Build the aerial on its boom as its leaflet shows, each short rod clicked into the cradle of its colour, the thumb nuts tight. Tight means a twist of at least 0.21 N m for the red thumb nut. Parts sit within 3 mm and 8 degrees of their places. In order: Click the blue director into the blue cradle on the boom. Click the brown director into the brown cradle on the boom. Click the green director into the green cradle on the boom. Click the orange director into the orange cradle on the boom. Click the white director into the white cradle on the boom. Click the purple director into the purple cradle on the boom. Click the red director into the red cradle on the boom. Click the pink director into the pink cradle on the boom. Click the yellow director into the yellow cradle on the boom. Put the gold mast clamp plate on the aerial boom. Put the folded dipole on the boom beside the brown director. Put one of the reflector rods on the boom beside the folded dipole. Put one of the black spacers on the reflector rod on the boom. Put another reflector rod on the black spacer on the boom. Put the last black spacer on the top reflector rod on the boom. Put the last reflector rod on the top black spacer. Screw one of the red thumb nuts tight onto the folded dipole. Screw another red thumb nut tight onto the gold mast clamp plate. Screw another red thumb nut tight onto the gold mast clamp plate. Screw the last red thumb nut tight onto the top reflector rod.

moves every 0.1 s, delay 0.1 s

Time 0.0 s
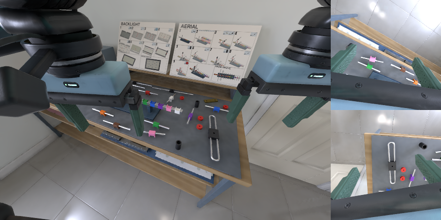C542 R553548288500600499401500510110e621510254 L474549283500600500400500509110e400512284

hold
B500501499
B502504498
B504508496
B506512494
B507516492
B509520490
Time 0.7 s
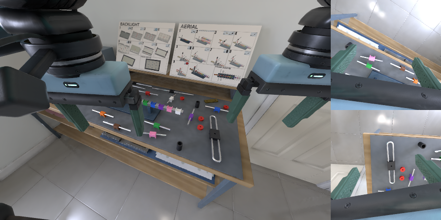C542 R553548288500600499401500510110e621510254 L474549283500600500400500509110e400512284

B510523489
B512526487
B513529486
B514531484
B515533483
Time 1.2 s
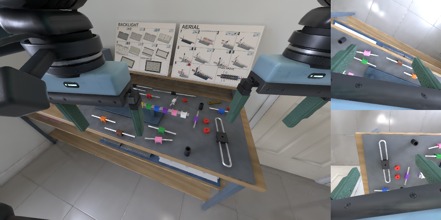C542 R553548288500600499401500510110e619510255 L474549283500600500400500509110e399512285

B516535482
B517536482
B517537482
B517537481
B518537481
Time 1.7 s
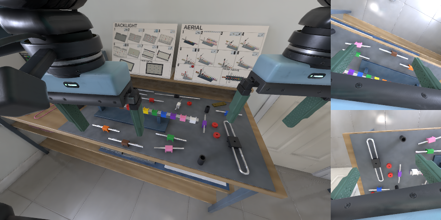C542 R553548288500600499401500510110e621510254 L474549283500600500400500509110e400512284

B518537481
B517537482
B516535482
B515533483
B514531484
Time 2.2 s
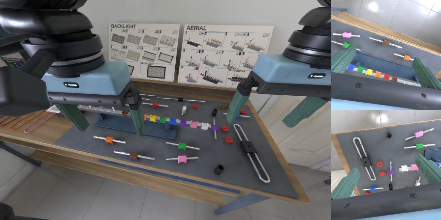C542 R553548288500600499401500510110e621510254 L474549283500600500400500509110e400512284

B513529485
B512526487
B511523489
B509520490
B507517491
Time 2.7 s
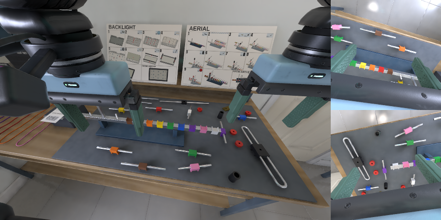C542 R553548288500600499401500510110e620510254 L474549283500600500400500509110e400512285

B506513493
B504509496
B502505498
hold
hold
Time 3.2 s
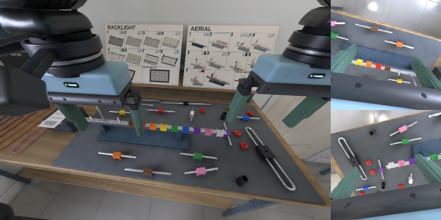C542 R553548288500600499401500510110e621510254 L474549283500600500400500509110e400512284

hold
hold
hold
R501493501500501500460 L500493500500501500460
R503488503500502500460 L501489500500503500460
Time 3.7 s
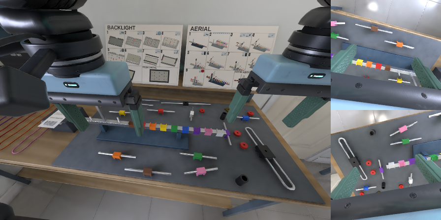C542 R553548288500600499401500511110e621510254 L474548283500600500400500509110e400512284

R510496511500508500460 L504499499500511500460
R518510521500516500460 L506515500500521500460
R528523531500523500460 L511531501500531500460
R534529539500528500466e510514498 L515541500500540500466
R538529542500531500500 L518546499500545500500
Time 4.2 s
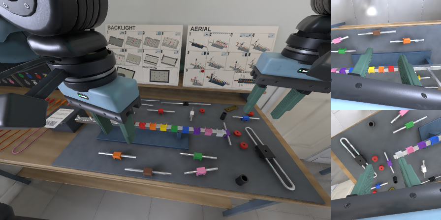C542 R563552299500600499407500538043e623513254 L478555283500600500411500546043e403516288

R539526543500531500500 L518547498500547499500e517530516
R540524545500531500500 L516549498500548499500
R540523546501532499500 L512549499501547500500
R539526544501532499500e494508512 L509544500501542499500
R538531542501532500500 L506539500500536499500
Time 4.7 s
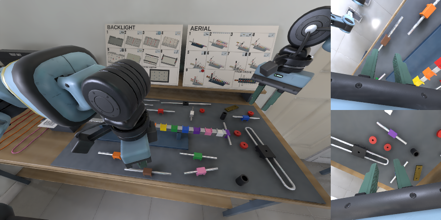C542 R585566323500600499445501583031e624520257 L486582282500600500479500598030e411534296

R535536540501532500500 L504529500500524500500
R532541537500531499500 L502520499500511500500
R528541533501529500500 L501510500501504500500
R524538528501525500500
R516530518501516500500
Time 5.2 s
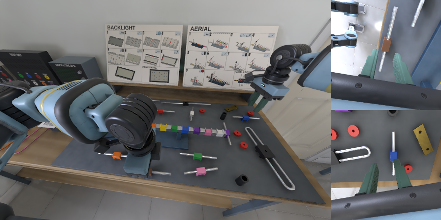C542 R604589344500600499503501600031e617532268 L488594282500600500510500599030e413545298

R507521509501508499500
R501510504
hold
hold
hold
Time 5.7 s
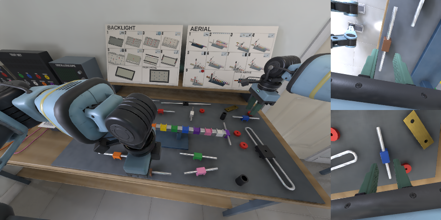C542 R606594347501600500510500599031e616535270 L488594282500600500510500600030e413545298

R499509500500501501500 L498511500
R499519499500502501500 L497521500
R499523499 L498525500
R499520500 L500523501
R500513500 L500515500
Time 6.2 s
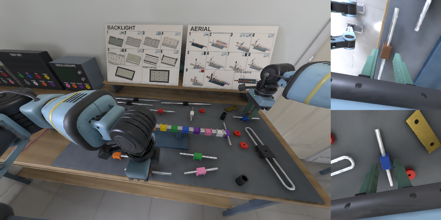C542 R605602346500600500512500599031e616538270 L487602282500600500510500600030e412549298

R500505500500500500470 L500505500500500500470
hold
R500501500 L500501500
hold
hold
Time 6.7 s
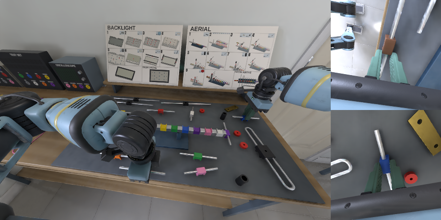C542 R605604347500600500512500599017e616540270 L487605283500600500510500600017e412552298

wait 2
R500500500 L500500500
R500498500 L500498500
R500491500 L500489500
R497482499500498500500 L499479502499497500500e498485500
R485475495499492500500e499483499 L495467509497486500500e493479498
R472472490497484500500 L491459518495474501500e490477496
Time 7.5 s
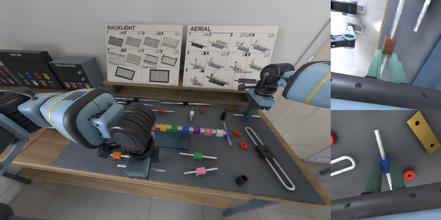C542 R604599346500600500509500600017e616538270 L487598283500600499505501600017e412549297

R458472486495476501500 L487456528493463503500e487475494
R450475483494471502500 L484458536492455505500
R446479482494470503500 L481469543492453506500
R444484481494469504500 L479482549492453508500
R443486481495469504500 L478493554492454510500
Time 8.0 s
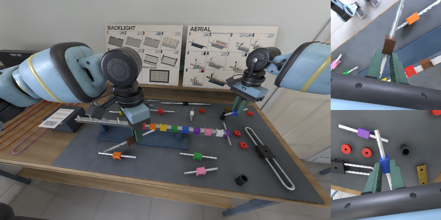C542 R576585336499599489455509589017e610529273 L477577305498598482427511567017e405536294

R443489481495470505500 L478500553493456511500e505490501
R442490481494470506500 L481503545495464510500
R443489481495470506500 L485504534497473508500
R443489480495470507500 L491510518498484505500
R444487481495471508500 L497513505500494502500e500497500
